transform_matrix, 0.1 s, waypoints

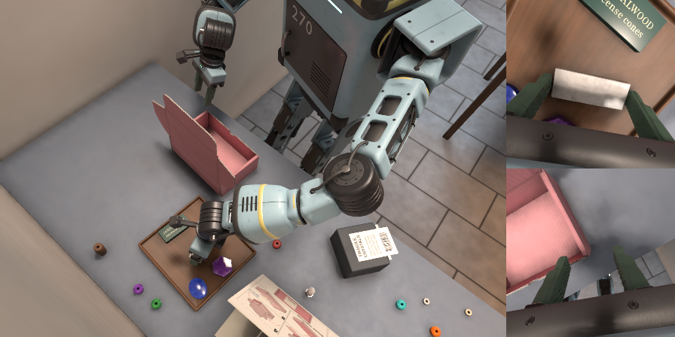R 355 -119 140, 25 1 -97, 1 -100 0, 55. L 545 266 22, 11 -14 -98, -79 -61 0, 94. Base. Camera 659 577 976, -32 -41 -86, -86 50 8
right matrix: 0.969 0.011 0.245 0.355 0.010 -1.000 0.007 -0.119 0.245 -0.005 -0.969 0.140; gripper: 0.055
left matrix: 0.598 -0.794 0.110 0.545 -0.782 -0.608 -0.138 0.266 0.176 -0.003 -0.984 0.022; gripper: 0.094
base: 0.000 0.000 0.000

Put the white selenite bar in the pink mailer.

right matrix: 0.969 0.011 0.245 0.354 0.010 -1.000 0.008 -0.119 0.245 -0.005 -0.969 0.141
left matrix: 0.593 -0.797 0.114 0.545 -0.784 -0.604 -0.144 0.266 0.183 -0.004 -0.983 0.023; gripper: 0.086
base: 0.000 0.000 -0.001
